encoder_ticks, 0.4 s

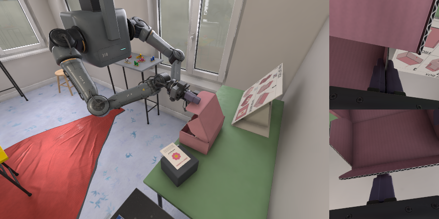R joints 42 12 -69 95 59 -56 12, 652 -19 1026, 98 -1 -21, 1 100 0, 0. L joints 54 25 -95 83 56 -49 51, 686 111 933, 99 5 -9, -5 100 -2, 6. Torso joints 396. Base. Camera 871 -564 1420, -47 63 -62, 81 59 -2
2527,2185,1266,3129,2720,1415,2190,0,2657,2338,961,2993,2686,1490,2629,6,396,0,0,2048

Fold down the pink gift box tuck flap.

2529,2170,1308,3067,2629,1448,2250,0,2656,2338,960,2992,2690,1495,2632,4,396,0,0,2048
